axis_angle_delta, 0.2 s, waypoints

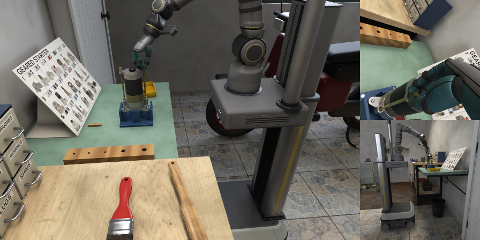R 452 0 1044, 0 0 -100, 82 57 -1, 2, tips 11 31 104, 22 45 106, 5 46 104. Base. Camera 406 919 1379, -8 -84 -53, -100 10 0

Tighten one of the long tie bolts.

position: -0.1 0.1 -0.2; rotation: 0.00 0.00 -1.00 24.0; gripper: 0.0; thumb: 0.4 1.2 -0.4; index: -0.2 -0.7 -0.3; middle: 0.0 -0.3 -0.1
base: 0.0 0.0 0.0
